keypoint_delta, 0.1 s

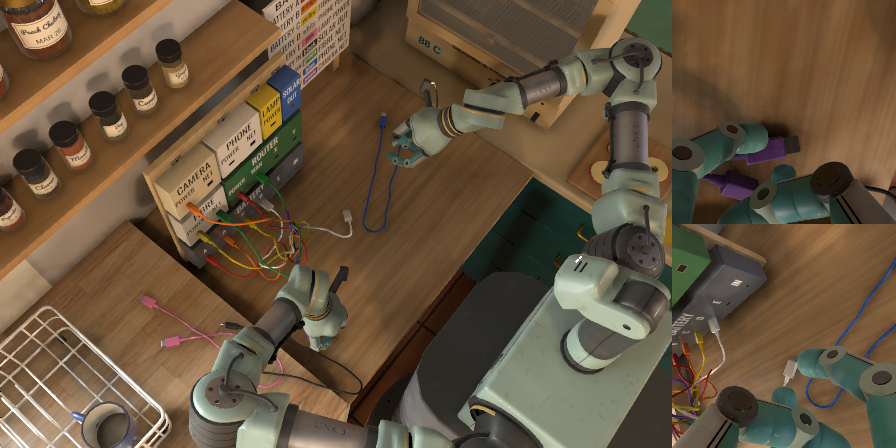R 144 1144 757, -62 77 16, 74 64 -19, 28, tips 0 29 102, 17 9 147, -16 9 147. L 24 1307 411, 21 98 0, 98 -21 1, 30, tips 0 -28 102, 18 -10 147, -18 -10 147. Base. Camera 1333, 2 89 45, 100 -2 0

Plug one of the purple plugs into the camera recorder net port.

R500500500497497501503503499t500500500i500500500m500500500 L501509500t500500500i500500500m500500500 B500500500
